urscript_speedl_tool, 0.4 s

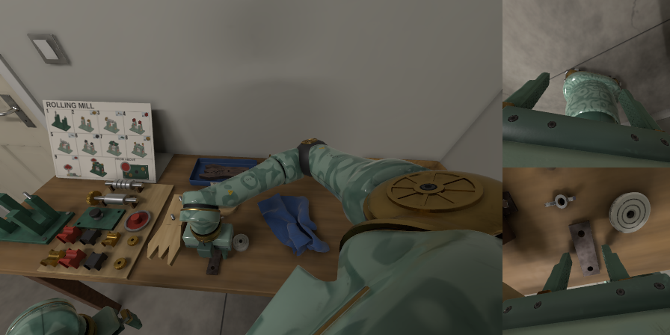R -101 529 234, 0 100 0, 100 0 -8, 48. L -321 595 48, 0 100 0, 70 0 72, 110. Base. Head -46 42. Camera 1374, 0 67 74, 100 0 0

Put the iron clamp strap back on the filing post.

speedl(in_tool([0.000, 0.000, 0.025, 0.00, 0.02, 0.02]), a=5) # right
rq_move(143) # right
speedl(in_tool([0.000, 0.000, 0.000, 0.00, 0.00, 0.00]), a=5) # left
rq_move(0) # left
set_base([0.000, 0.000, 0.000])
set_head([0.00, 0.00])
